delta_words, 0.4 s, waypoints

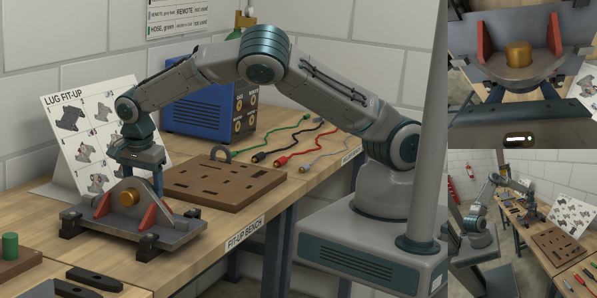R -149 610 1669, 11 97 21, -89 0 46, 69. Base. Camera 1524, 2 29 96, 100 -6 0

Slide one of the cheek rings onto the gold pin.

R left 3 down 3 near 5 tipnear 12 tipleft 6 close 10 B500500500
